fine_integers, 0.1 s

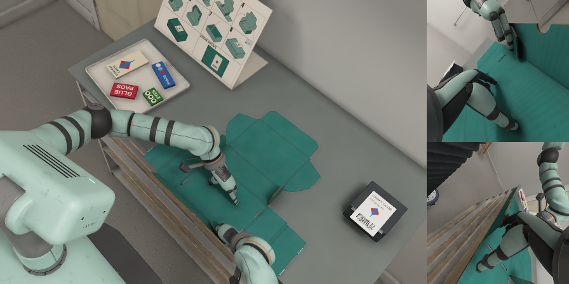R 398 -114 34, 33 1 -95, 0 100 1, 58, tips 13 -10 103, 12 84 104, 5 37 63. L 484 1 11, 0 -1 -100, -9 100 -1, 60, tips 13 11 102, 13 -86 104, 5 -37 63. Base. Camera 77 -314 1110, 39 36 -85, 72 -69 4
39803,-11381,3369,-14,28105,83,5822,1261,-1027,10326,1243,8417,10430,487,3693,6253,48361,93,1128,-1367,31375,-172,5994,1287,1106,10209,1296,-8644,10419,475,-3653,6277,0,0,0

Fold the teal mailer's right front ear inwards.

39873,-11403,3303,-31,28113,75,5633,1263,-1057,10370,1342,7970,10581,489,3684,6252,48282,248,266,-1417,31398,-184,4488,1487,606,10309,1495,-7374,10691,473,-3658,6278,14,-4,-1
